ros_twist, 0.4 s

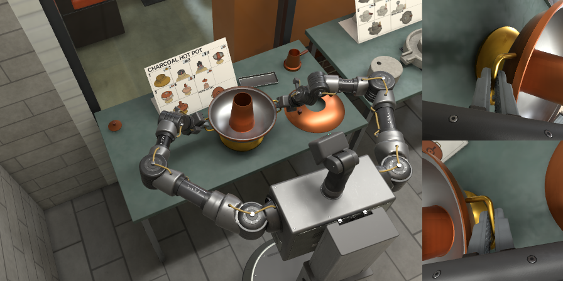R 639 -106 141, 52 29 -80, 0 -94 -34, 8. L 648 246 142, 24 -63 -74, -4 -77 64, 8. Base. Camera -397 496 1623, 54 -14 -83, -31 -95 -4

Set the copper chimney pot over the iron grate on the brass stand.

right_twist: {linear: {x: 0.002, y: 0.000, z: -0.016}, angular: {x: -0.01, y: 0.01, z: 0.00}}
right_gripper: {position: 0.019}
left_twist: {linear: {x: 0.001, y: -0.002, z: -0.017}, angular: {x: 0.00, y: 0.00, z: 0.00}}
left_gripper: {position: 0.019}
cmd_vel: {linear: {x: 0.000, y: 0.000}, angular: {z: 0.000}}
